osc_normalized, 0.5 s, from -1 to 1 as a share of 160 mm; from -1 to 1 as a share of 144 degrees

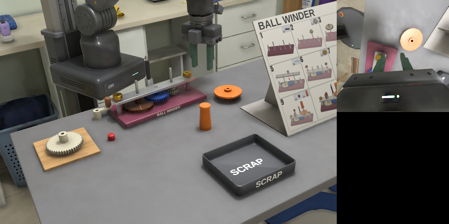R 554 -26 109, 1 0 -100, 100 6 1, 42. Camera 1176 -895 543, -58 65 -48, 77 63 -7

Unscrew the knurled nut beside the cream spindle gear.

[-0.256, -0.098, 0.038, 0.003, -0.001, -0.273, 0.24]
